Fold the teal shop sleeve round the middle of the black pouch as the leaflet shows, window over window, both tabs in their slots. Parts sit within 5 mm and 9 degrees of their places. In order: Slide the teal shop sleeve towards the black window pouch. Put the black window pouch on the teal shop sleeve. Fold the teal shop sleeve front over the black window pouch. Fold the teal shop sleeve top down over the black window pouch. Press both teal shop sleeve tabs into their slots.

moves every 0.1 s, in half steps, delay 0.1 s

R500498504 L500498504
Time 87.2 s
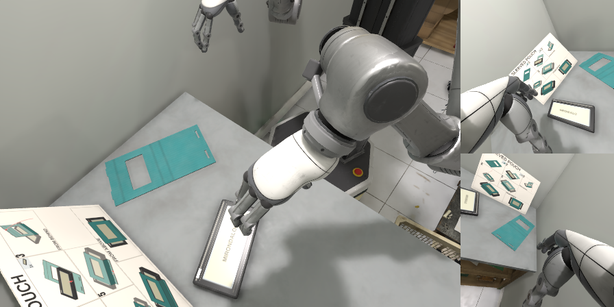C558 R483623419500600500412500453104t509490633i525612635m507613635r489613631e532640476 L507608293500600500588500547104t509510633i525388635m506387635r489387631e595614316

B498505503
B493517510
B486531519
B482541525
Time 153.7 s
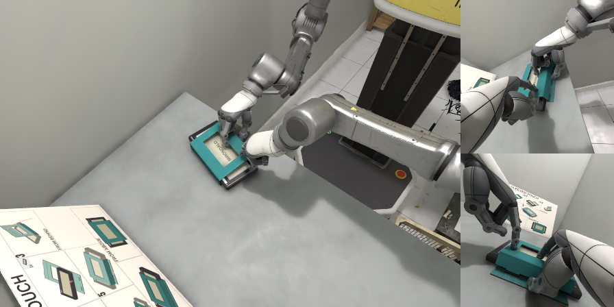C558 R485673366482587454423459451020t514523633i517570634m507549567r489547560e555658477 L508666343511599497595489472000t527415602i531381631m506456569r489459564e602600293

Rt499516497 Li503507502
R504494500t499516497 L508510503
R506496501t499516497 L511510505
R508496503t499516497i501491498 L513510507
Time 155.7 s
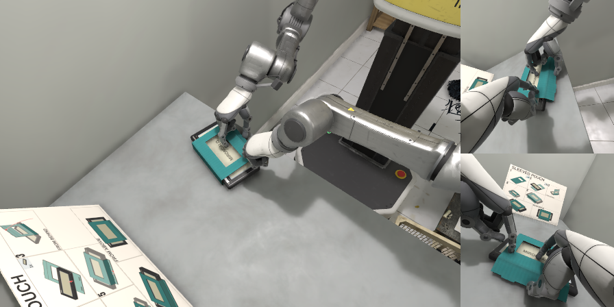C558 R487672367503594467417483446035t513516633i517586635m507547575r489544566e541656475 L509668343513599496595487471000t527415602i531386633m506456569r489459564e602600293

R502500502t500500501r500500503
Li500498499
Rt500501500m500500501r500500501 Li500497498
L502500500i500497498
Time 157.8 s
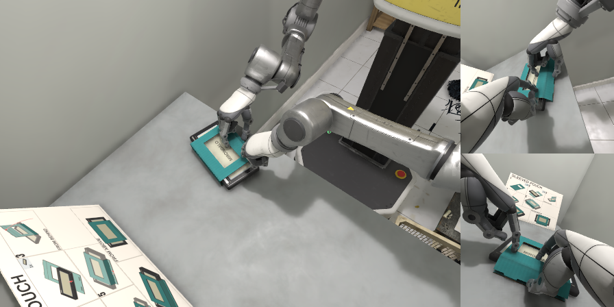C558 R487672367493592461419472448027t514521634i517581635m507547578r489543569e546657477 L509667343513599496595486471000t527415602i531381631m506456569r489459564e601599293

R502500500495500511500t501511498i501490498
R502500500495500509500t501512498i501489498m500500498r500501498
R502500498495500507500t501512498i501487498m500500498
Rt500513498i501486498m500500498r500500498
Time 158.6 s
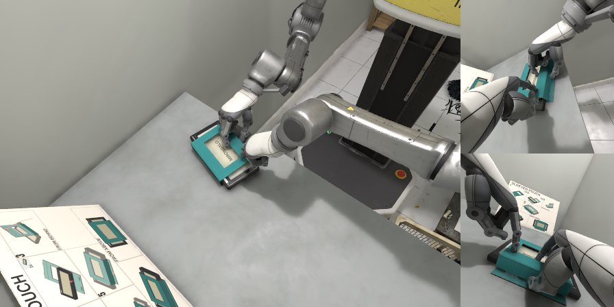C558 R487673366486589457421464450020t514526634i517576635m507547573r489544565e552657477 L509667343513599496595487471000t527415602i531381631m506456569r489459564e601599293

Rt501518496i502483496m500500497r500501497
Rt501520495i502482496m500501497 Li500501500
Rt501522494i502479494r500501498
Rt501523493i503479494
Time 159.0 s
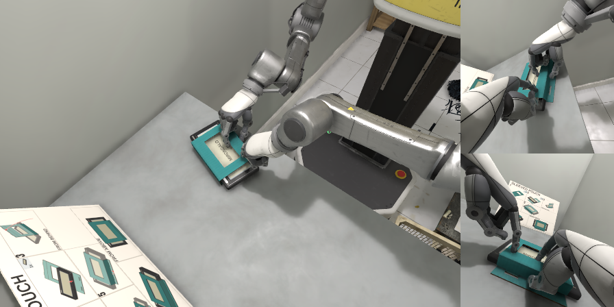C558 R487673366486589457421464450017t515528634i516573635m507548569r489546562e552657477 L509667343513599496595487471000t527415602i531381631m506456569r489459564e601600293

Rt501519495i503482495
R502496502t500509498i502491498m500500499
R502494502t499509498r500500499
Rt499511497i501489497 Li499500500
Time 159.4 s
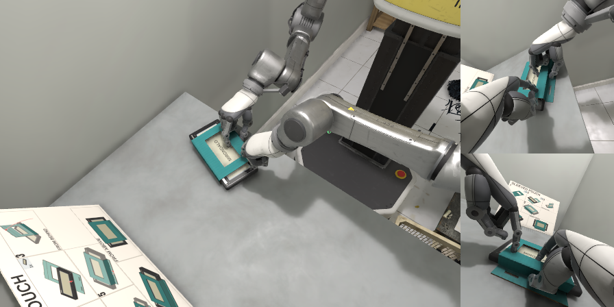C558 R487673366486589457421464450015t515529634i517572635m507549568r489546561e552657477 L509667343513599496595487471000t527415602i532382631m506456569r489459564e601600293

Rt499513497i501488497
Rt500514497i502487497
Rt499508499i501493499
R502498502498500502500t499506499i501494499 L502502502
R504502502t499505499m500500501r500500501 L504506502i499500501
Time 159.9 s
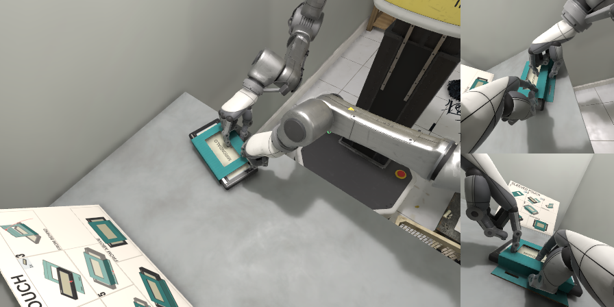C558 R487672366486589457421464450015t515529634i517573635m507549568r489546560e552657477 L509667343513599496595487471000t527415602i531382631m506456569r489459564e601600293

R504504500497500504500t499504499i501496499m500500502r500499502 L504508500
R502504500497500504500t499503499i501496499m500499503r500499503 L504508500
R502502500t499505499m500499504r500499503 L504508500i499500500
R502500500498500502500t499507499i501494499r500499503 L504508500i499501500
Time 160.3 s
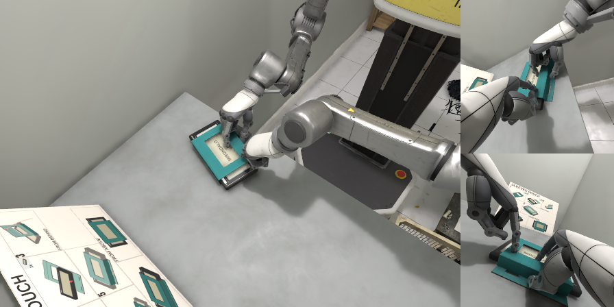C558 R487673366485588456422462451019t515526634i516575636m507548569r489546561e554658478 L509668343512599496595487471000t527415602i531380631m506456569r489459564e602600293

Rt499511498i501490498m500500501r500500501
Rt500515496i502486496m500501498r500501499
Rt499516496i502484496r500501497 L502506500i500503501
Rt499516496i502483496m500501497
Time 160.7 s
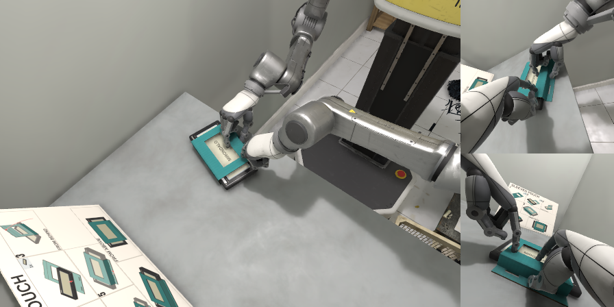C558 R487674366484588455422461451018t515527634i516575636m507548571r489545564e555658478 L509669343511599497595488471000t527415602i531379630m506456569r489459564e602601293

Rt500519495i503480495 Li500503501
Rt500520494i503480494r500501499 Li499503501
Rt499516496i503483496m500500499
Rt499516496 Li499503501
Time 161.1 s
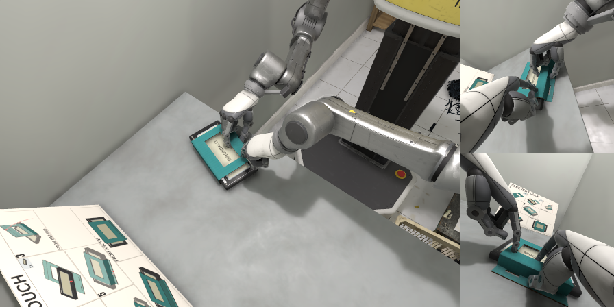C558 R487674366484588455422461451018t515527634i516574635m507549569r489546561e555658478 L509669343511599497595488471000t527415602i531380631m506456569r489459564e602601293

Rt498513497i502487497r500500499
Rt498512497 Li499503502
R504498500502500500500t498510497i501490497 L506506499
R506498501502500498500t499506499i501494499 L506506501i499504502
R506498501502500498500t500501500i500499500 Li499503501
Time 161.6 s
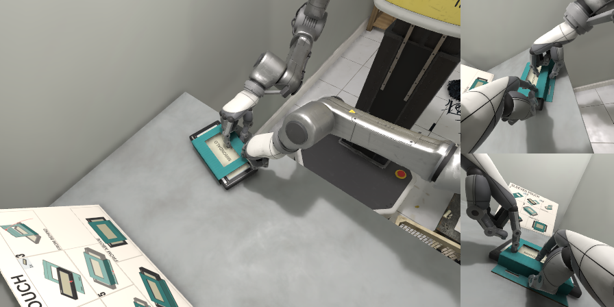C558 R487674366484588455422461451017t515528634i516573635m507549568r489547560e555658477 L509668343511599497595489471000t527415602i531381631m506456569r489459564e603601293

R504498502502500498500t500499500i501500500r500500501 Li499504501
R504498502502500496500i501500500 L504504500i499502501
Rt500499500i501500500 Li500504501
R504498502502500498500t500498500
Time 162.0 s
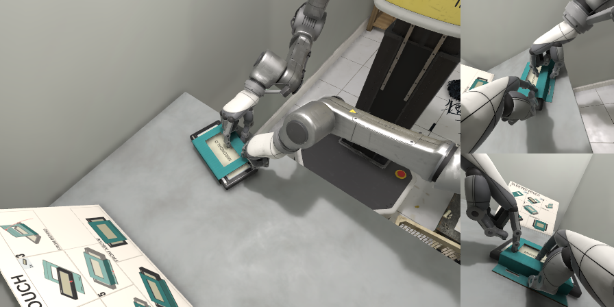C558 R487674367486589456421463451019t515527634i517576636m507549568r489547561e554658477 L509668344511599497595488471000t527415602i531380631m506456569r489459564e603601293

Rt500497500i500500499 L502502502i500504501
R502498500t500498500 Li500505502
hold
L502500500
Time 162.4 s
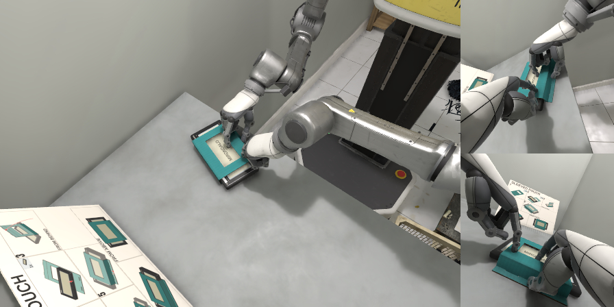C558 R488674367487589457421464450022t514525634i517578636m507549568r489547561e553658477 L509669344512599497595488471000t527415602i531381631m506456569r489459564e602601293

Rm500498509r500497508
Rt500505499i500495499m500498511r500497510
Rt501510498i501490498m500499506r500498505 L504502500i500503501
Rt501515497i501486497m500501498r500501497
